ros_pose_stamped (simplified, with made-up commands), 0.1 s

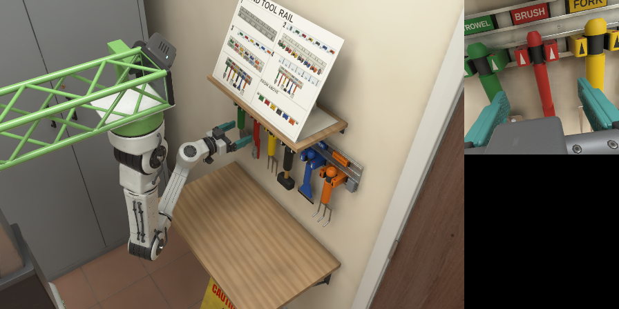R 767 163 361, 100 2 0, 2 -100 0, 94. Base. Camera 54 -841 1375, 41 61 -68, 83 -56 0
pose: {position: {x: 0.7672, y: 0.1629, z: 0.3615}, orientation: {x: -0.708, y: -0.006, z: -0.707, w: 0.006}}
gripper: {position: 0.0940}
base: {forward: 0.0000, left: 0.0000, turn_left: 0.000}

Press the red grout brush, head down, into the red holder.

pose: {position: {x: 0.7188, y: 0.1608, z: 0.3621}, orientation: {x: -0.706, y: -0.005, z: -0.708, w: 0.006}}
